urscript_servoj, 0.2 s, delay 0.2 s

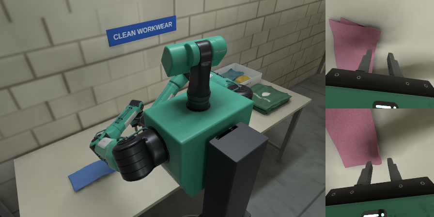R joints 89 13 -125 107 -103 55 -73, 448 -10 90, 0 4 -100, -16 -99 -4, 36. L joints 57 4 -72 66 55 -90 48, 626 -45 86, -1 0 -100, -16 -99 0, 36. Torso joints 763. Base. Camera -356 416 1025, 68 -45 -58, -58 -81 -5
servoj([1.5510, 0.2355, -2.1741, 1.8618, -1.8026, 0.9554, -1.2797]) # right
rq_move(173) # right
servoj([1.0031, 0.0666, -1.2620, 1.1567, 0.9519, -1.5633, 0.8458]) # left
rq_move(170) # left
set_torso([0.763])
set_base([0.000, 0.000, 0.0000])

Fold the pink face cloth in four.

servoj([1.4758, 0.3654, -2.1602, 1.8995, -1.9868, 0.7529, -1.2736]) # right
servoj([0.9832, 0.0632, -1.2704, 1.1046, 0.9400, -1.5197, 0.7980]) # left
set_base([0.000, 0.000, 0.0002])
